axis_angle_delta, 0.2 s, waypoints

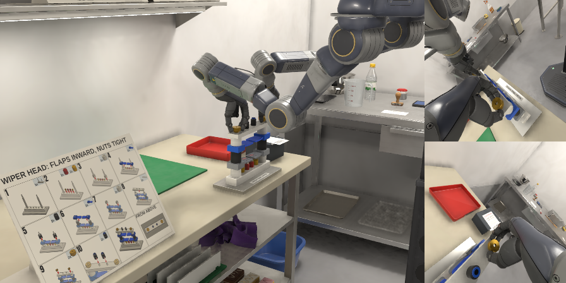R 521 -143 1089, 0 0 -100, 34 -94 1, 25, tips 15 26 125, 24 65 125, 6 66 126, -10 41 66, -22 39 59. L 520 36 1089, 0 0 -100, 31 95 0, 25, tips 15 -26 124, 24 -66 126, 6 -66 126, -10 -40 66, -21 -39 59. Base. Camera -316 1422 1509, 54 -80 -28, -83 -56 0

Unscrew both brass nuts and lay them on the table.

right position: -0.1 0.0 0.0; rotation: 0.07 0.12 0.99 0.8; gripper: 2.3; thumb: 0.0 0.0 0.0; index: 0.0 -0.3 0.0; middle: 0.0 0.0 0.0; ring: 0.0 0.0 0.0; little: 0.0 0.0 0.0
left position: -0.1 -0.1 0.0; rotation: 0.02 0.06 1.00 1.0; gripper: 2.3; thumb: 0.1 -0.3 -0.1; index: 0.0 0.2 0.0; middle: 0.0 0.2 0.0; ring: 0.0 -0.1 -0.1; little: 0.0 0.0 0.0
base: 0.0 0.0 0.0
